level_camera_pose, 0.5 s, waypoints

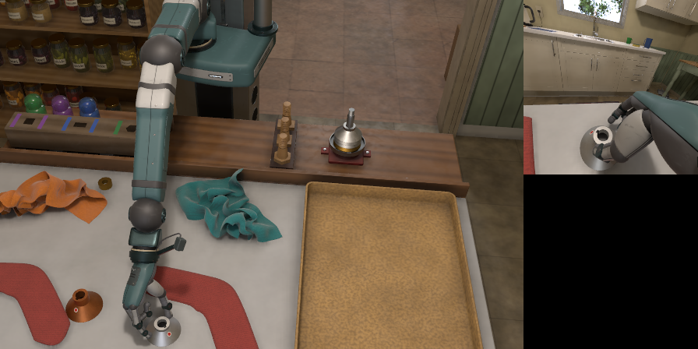R -221 1128 693, 40 87 -31, -62 0 -79, 29, tips 15 16 125, 15 77 126, 6 44 74. Base. Camera 1163, 0 70 72, 100 0 0
R445782423540587469438500421029t500500500i500500500m500500500 B500500500

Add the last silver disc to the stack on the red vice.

R446782424540587470439500421029m499500500
